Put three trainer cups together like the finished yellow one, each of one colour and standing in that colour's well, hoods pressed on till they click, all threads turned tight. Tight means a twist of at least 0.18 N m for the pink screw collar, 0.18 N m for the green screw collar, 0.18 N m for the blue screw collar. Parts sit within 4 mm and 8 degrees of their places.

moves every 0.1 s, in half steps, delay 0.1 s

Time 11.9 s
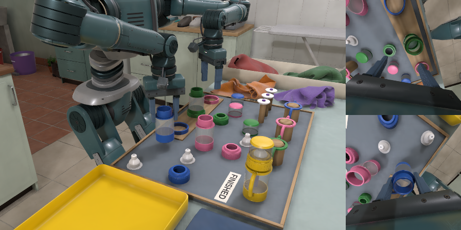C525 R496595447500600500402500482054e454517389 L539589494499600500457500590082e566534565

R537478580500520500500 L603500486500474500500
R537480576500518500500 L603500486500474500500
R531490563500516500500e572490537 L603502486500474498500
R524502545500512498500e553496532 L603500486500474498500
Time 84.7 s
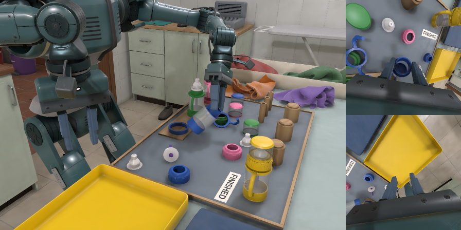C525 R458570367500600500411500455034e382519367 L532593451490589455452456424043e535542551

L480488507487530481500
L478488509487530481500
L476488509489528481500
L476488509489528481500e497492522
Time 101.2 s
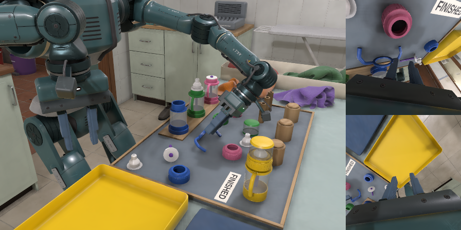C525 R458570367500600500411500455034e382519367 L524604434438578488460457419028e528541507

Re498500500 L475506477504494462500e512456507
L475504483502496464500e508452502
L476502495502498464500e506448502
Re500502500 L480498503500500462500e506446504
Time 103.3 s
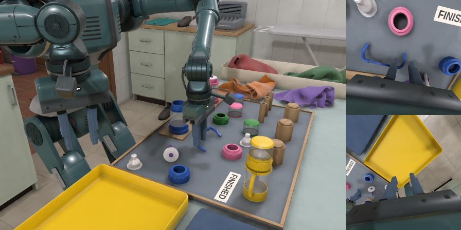C525 R458570367500600500411500455034e382519367 L519614436505600497448500415028e526521501

L502516500
L500508500
L500502500
hold
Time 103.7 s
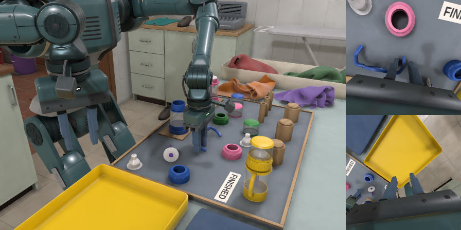C525 R458570367500600500411500455034e382519367 L519618436505600497447500415028e525523501

L500498500500500500478
hold
L500500500
hold
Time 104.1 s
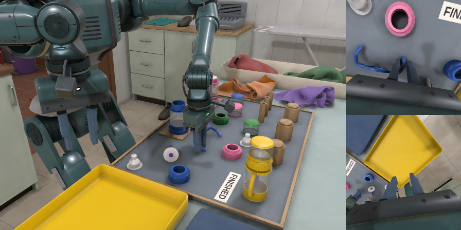C525 R458570367500600500411500455034e382519367 L519618436505600497447500415013e525522501

hold
hold
hold
L500494500
L500484500
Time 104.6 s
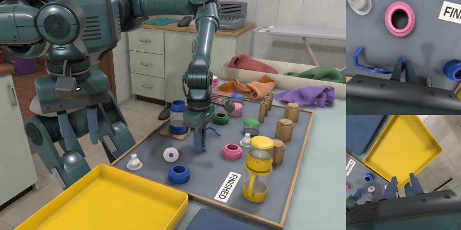C525 R458570367500600500411500455034e382519367 L519617436505600497447500415012e526522501

L500458500
L500440500
L500456500
hold
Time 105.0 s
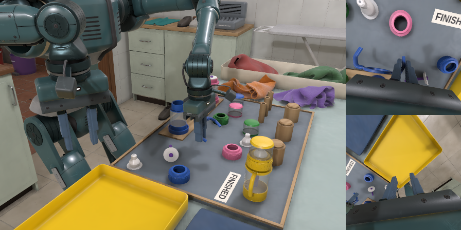C525 R458570367500600500411500455034e382519367 L519608436505600497447500415012e526517503

L500500500
hold
hold
L486490499502498508500
L472480499501494516500
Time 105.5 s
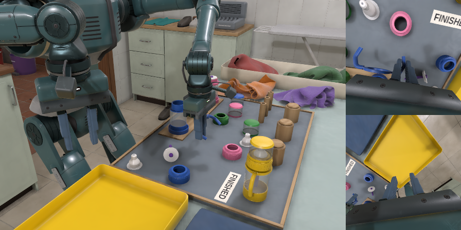C525 R458570367500600500411500455034e382519367 L519608436504600497447500415012e526516503

L464464500503492522500
L458448504505492530500
L466434511505492534500
L477424519507490534500
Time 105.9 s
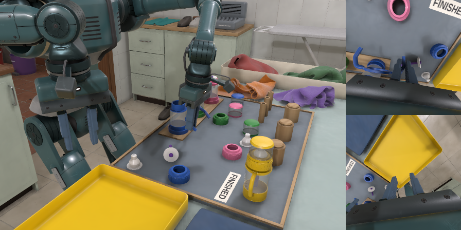C525 R458570367500600500411500455034e382519367 L510596437482598500454491411012e528515507

L491416530509492534500
L500412538508496536500
L504418542511498534500
L502432544515500533500
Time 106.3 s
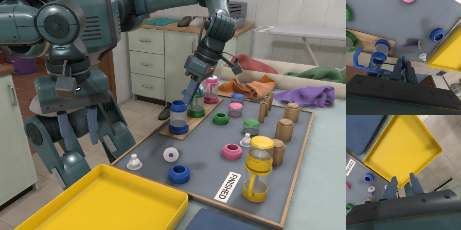C525 R458570367500600500411500455034e382519367 L509580443460592503461486409012e531514514

L494466536521502531500
L483502523525502529500
L473526515525500527500
L469538513523498527500
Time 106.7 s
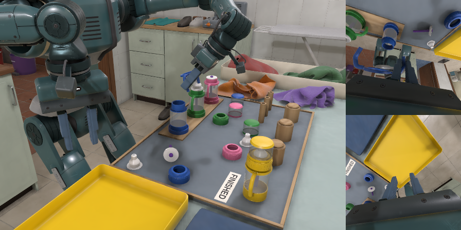C525 R458570367500600500411500455034e382519367 L507574450440578516463491408012e532516516

L465542513521496529500
L465538513519498529500
L472528511513500525500
L480518507507500516500
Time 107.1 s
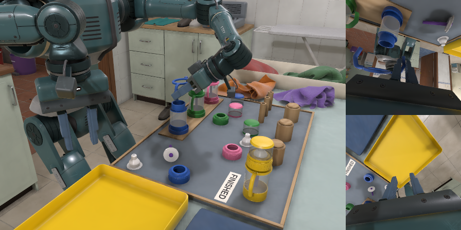C525 R458570367500600500411500455034e382519367 L499583453424559526466497406012e531530510

L490508504504500508500
hold
hold
L496512500502500504500
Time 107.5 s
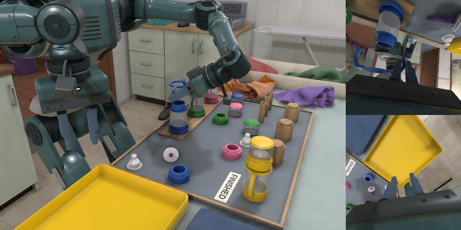C525 R458570367500600500411500455034e382519367 L498584454421555527466497406012e530532510

L494524498502500508500
L496534498
L500536500500500502500e494518492
L500538500e492516490
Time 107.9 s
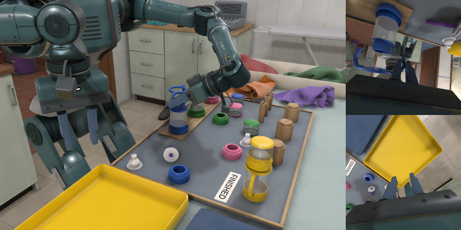C525 R458570367500600500411500455034e382519367 L497591453419552528466497406012e529537508

L500538500
L500540500
L500540500
L500530500
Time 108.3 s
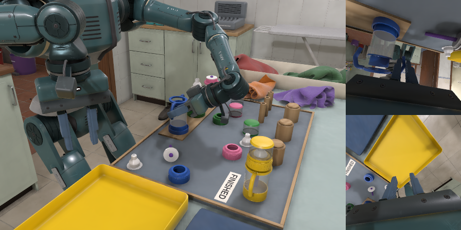C525 R458570367500600500411500455034e382519367 L497599453419552528466497406012e527542506

L500522500
L500520500
L502520500
L502514500
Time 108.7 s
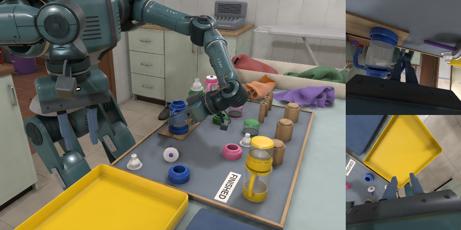C525 R458570367500600500411500455034e382519367 L497604453419552528466497406012e526544505

L500508500
L498508500
L498506500498498502512
hold
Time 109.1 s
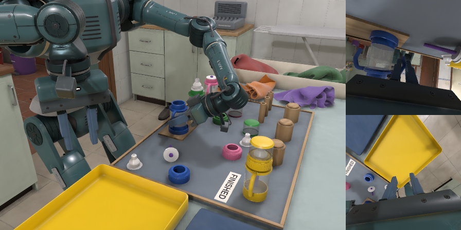C525 R458570367500600500411500455034e382519367 L497605453419552528466498406018e525545504

hold
hold
L502498500
L516490495
L532478489
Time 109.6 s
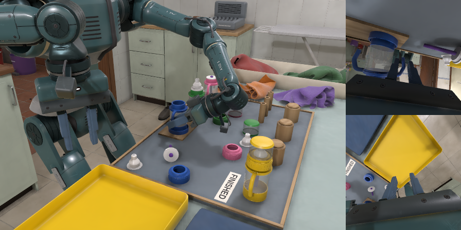C525 R458570367500600500411500455034e382519367 L497605453419552527466497406024e525545505

L541472486500502498500
L543472486498504494500
L532474491493510486500
L520480499487516479500
